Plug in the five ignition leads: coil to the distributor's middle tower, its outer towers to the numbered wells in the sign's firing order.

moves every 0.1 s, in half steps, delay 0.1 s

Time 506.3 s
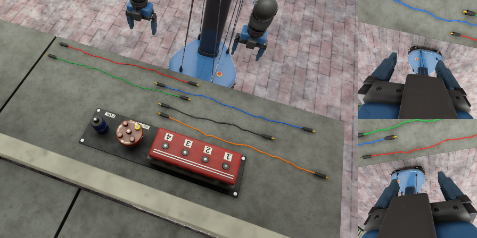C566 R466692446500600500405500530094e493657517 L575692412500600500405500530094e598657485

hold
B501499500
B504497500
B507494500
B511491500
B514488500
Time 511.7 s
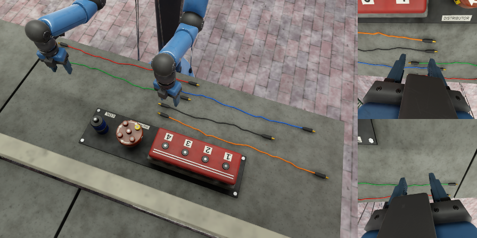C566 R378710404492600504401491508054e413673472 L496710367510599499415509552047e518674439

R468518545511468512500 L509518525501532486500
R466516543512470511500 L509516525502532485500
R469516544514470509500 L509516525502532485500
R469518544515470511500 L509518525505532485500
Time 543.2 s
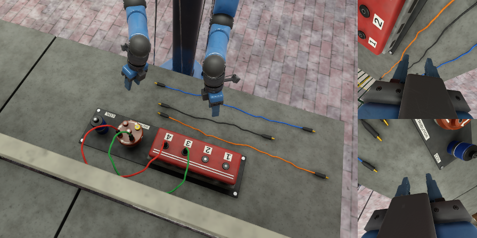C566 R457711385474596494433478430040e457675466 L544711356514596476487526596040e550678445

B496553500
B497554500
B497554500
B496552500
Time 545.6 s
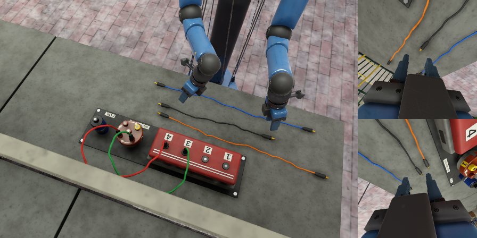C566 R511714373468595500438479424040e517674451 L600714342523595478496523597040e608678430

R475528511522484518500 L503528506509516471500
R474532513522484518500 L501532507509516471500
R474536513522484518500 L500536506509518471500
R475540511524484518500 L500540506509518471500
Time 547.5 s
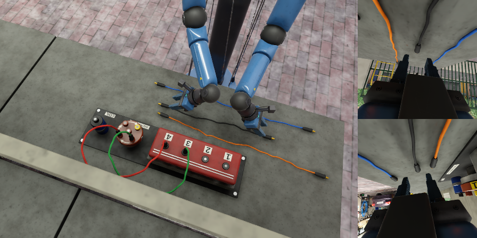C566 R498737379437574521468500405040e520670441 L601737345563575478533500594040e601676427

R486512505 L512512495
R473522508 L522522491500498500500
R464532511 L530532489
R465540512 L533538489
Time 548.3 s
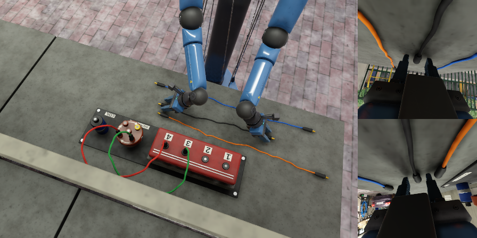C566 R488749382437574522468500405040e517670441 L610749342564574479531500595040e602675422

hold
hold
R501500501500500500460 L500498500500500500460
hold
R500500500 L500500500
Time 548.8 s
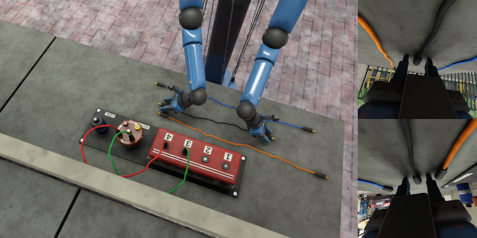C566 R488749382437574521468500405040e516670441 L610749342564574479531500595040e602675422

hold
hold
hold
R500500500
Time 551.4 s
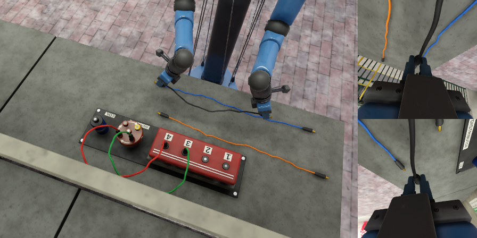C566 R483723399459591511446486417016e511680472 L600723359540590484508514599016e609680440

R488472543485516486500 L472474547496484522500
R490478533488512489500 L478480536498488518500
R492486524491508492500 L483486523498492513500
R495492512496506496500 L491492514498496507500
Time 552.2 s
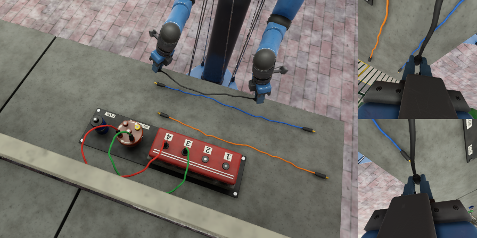C566 R480716411472596502433482428016e512680485 L592716371523596484492518598016e613680449

B500499500
B500493500
B501482500
B502470500
B502461500
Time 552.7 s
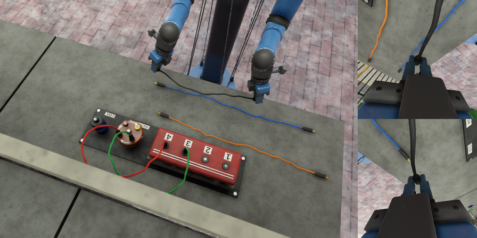C566 R478715411472596502433482428016e508680486 L591716372523596484492518598016e610680450

B502454499
B503449499
B503448500
B502452501
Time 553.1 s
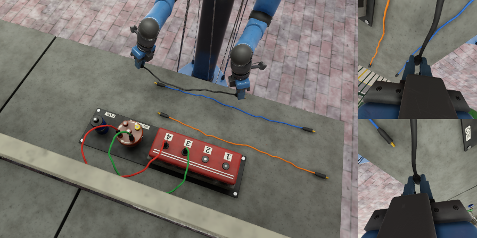C566 R457716417472596502433482428016e489680491 L569716377523596484492518598016e591680455

B502458500
B502466500
B501476500
B500487500
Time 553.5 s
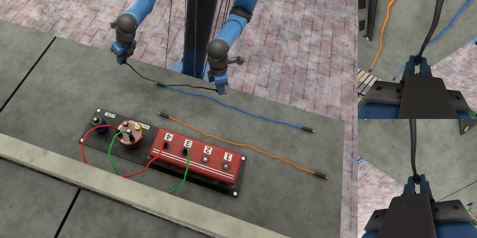C566 R438716422472596502433482428016e470680496 L550715382524596484492518598016e572680460

hold
hold
hold
hold
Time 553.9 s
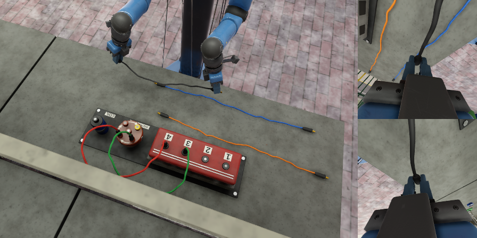C566 R435716423472596502433482428016e467680497 L547715383523596484492518598016e569680461

hold
hold
R497494500499502499500 L494492503499498501500 B500500500
R501484499495504497500 L491484502497496505500
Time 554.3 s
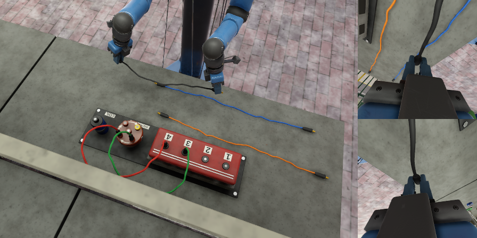C566 R435716422472596502433482428016e467680497 L548716383523596484492518598016e569680461

R503476492490506495500 L482478498495494512500
R501474483486508491500 L466474492493490517500
R493472471481510488500 L443470487489486521500
R488472463477512486500 L426470483487484525500
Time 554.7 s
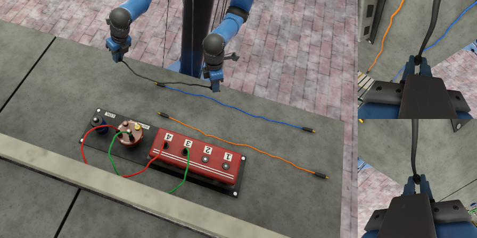C566 R436711421476597496429480433016e467680496 L543711383516597482485521597016e569680460

R488474460477514486500 L422472482487484528500
R491474460475516484500 L422474482487482528500
R494474460475518484500 L423476486487480528500
R496476463475518484500 L424476490490480528500
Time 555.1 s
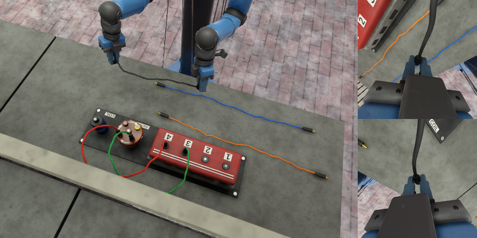C566 R433705412486597481420477445016e466680492 L526705379500596473468526591016e566680456

R498478467477518483500 L425476492490482528500
R496478469477518483500 L424480493490480528500
R495480470478518482500 L424480496493480528500
R496480471478518482500 L424480496493480528500
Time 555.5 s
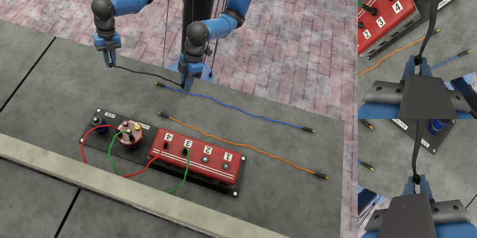C566 R432700404494594465410480461016e465680490 L509700377486592465449524583016e563680454

R497482473478518482500 L425482497493480528500
R497482473478518482500 L425482497493480528500
R496484469478518482500 L424482493493480528500
R492486459478518482500 L421484487493480528500
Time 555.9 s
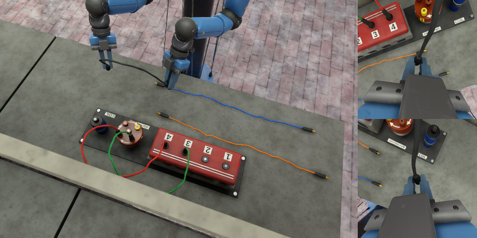C566 R431696398501587450403488477016e465680490 L492696376473586457433515572016e560679452

R486488443477516483500 L418490471491482526500
R480494427475514487500 L416494452490484525500
R475502415478510490500 L423502435489490521500
R472508409482506495500 L433510423489494515500
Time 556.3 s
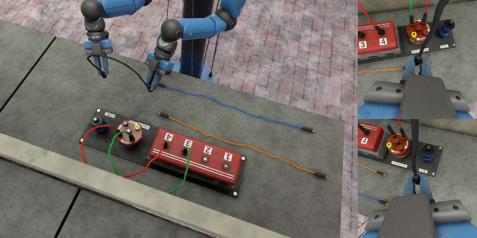C566 R428694385504576436400497490016e462680487 L474694370463576447421504561016e553678448

R472516409485504498500 L442518420488496511500
R475524412486504499500 L448524421490498509500
R477534421490502501500 L456536424493498507500
R478542431494500500500 L463546431496498504500
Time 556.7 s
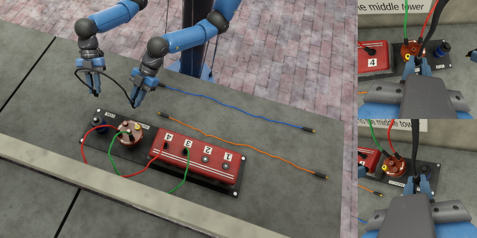C566 R422698365504568426400500495016e457678476 L460698353458568440419501558016e543673440

R482546447 L475550445
R488544463 L487548461
R494532478501500501500 L493538477
R499518490 L499524487501500499500
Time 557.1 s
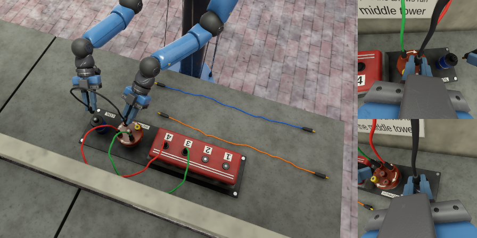C566 R418707353504566425400501495016e453675468 L453708341458566438418501557016e536668431

R501508499
L503502500
L501500501
R500500500
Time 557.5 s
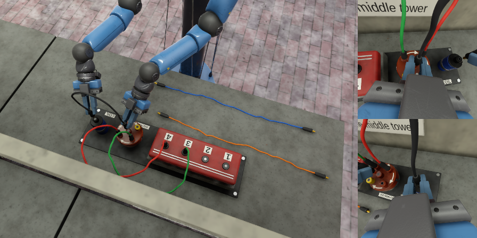C566 R417710351504566425400500495016e452674466 L452711339458567439418501557016e535667430

hold
hold
hold
R501498499 L503500500
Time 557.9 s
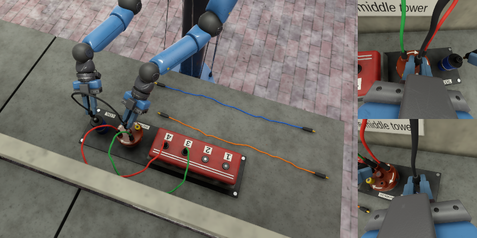C566 R417710351504566425400500495016e452674466 L452711339458567439418501557016e535667430

hold
hold
hold
R501508501 L503506500499502501500
R501514501 L503514500500502503500
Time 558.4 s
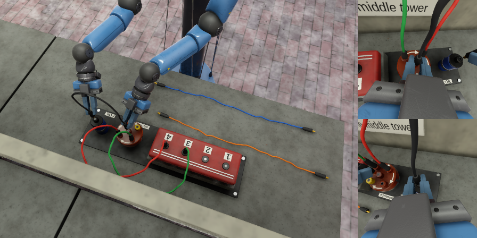C566 R417710351504566425400500495016e452674466 L453712339458567439418501557016e535667430

R503514500 L503516500
R501512499501500499500 L500512500
R500512500 L500512500501500499500
R499512501 L500512500
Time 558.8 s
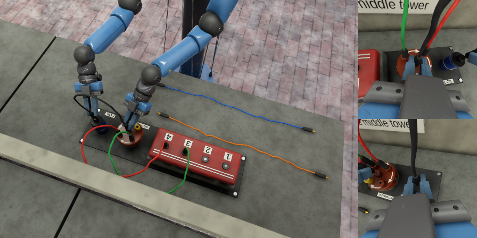C566 R418713351504567425400501495016e452674466 L453715339457566439418500558016e536667430

R500520503503500500500 L501518501501500499500
R501530507507498499500 L503528506506502497500
R501540507510498499500 L503540506509502495500
R501550507513500499500 L504552507512500492500
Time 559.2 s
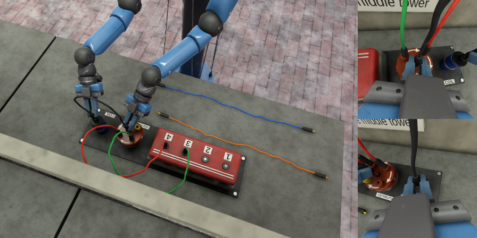C566 R418715351504566425400500495016e452674465 L453717339456566439419499558016e535666429

R501558507516498499500 L504558507515500492500
R500570508519498497500 L504568507516502491500
R500572508521498497500 L504568507516502488500
L504566507
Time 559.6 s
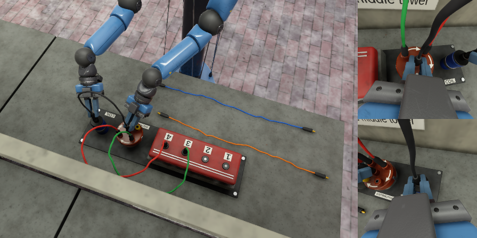C566 R418716351504567426400500494016e451673464 L453718339456567440419499558016e534665427

R501572507521500497500 L504564507519500488500
R501568507 L504558507
R501550504513500499500 L503542506510500493500
R501530501504500499500 L501524504501500499500
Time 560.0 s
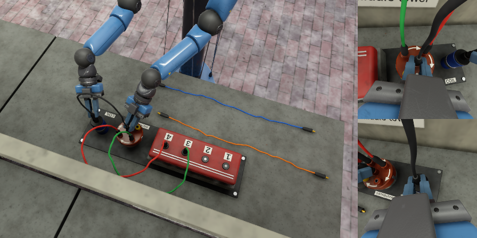C566 R418717351504568427400500494016e451673463 L453719339457569441419499558016e533664426

R500514500497500497500 L499506501499500501500
R501500499493502498500 L497492500496500504500
R501496499 L497490500
L497488500497500503500
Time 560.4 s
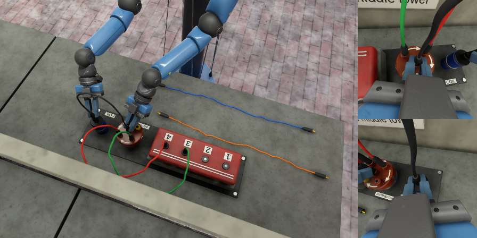C566 R417717351504566425400501495015e452675466 L453719339457567439418500558016e536667429

hold
hold
R501488499496500501500
R500480497494500500500
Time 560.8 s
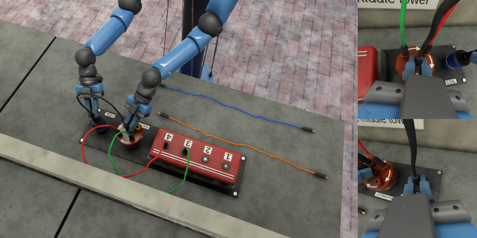C566 R417717351504566425400501495015e452675466 L453719339457567439418500558016e536667429

R502472496
R502466496
R503460497
R501454499493500501500
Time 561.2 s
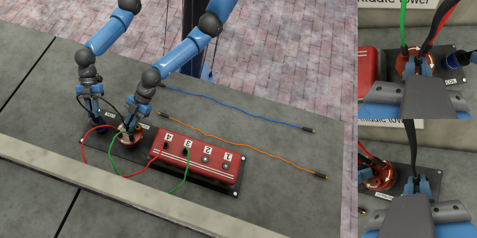C566 R417717351504567426400501495015e452675466 L453719339457567440418500558016e536667430

R501452499493500501500
R503480503500500500500
R500494503
hold
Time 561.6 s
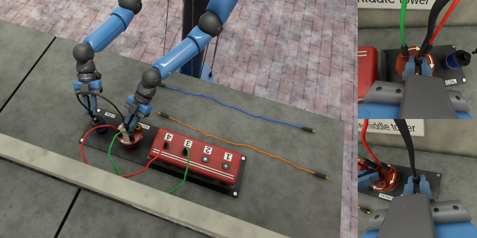C566 R418710351504566425400500495015e452674466 L453719339457567439418500558016e535667429

R500500503
hold
hold
hold
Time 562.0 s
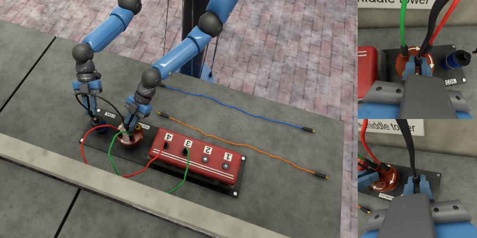C566 R417710351504566425400500495015e452674466 L453719339457567439418500558015e535667429

hold
R501498504
hold
hold
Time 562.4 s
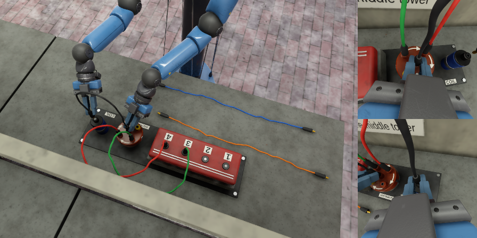C566 R418710351504566425400500495015e452674466 L453719339457567439418500558015e536667429

hold
R500508503504498502500
R500518503508498500500
R501518501508500500500
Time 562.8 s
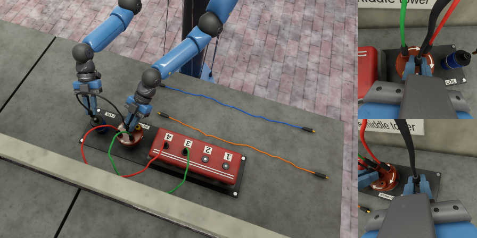C566 R417711351504567426400500495015e452674466 L453719339457567439418500558015e536667429

R503514503
R503510503
R501510504
R501514504503500500500
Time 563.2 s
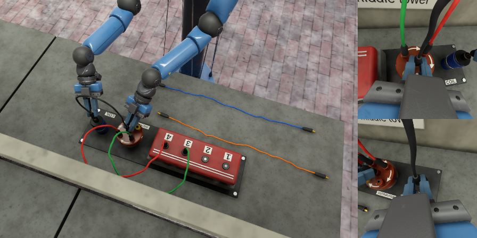C566 R418714351504570429400500495015e452674464 L453719339457567439418500558015e536667429

R501522507506500500500
R502530509507500499500
R501538510510500499500
R501542513513498499500
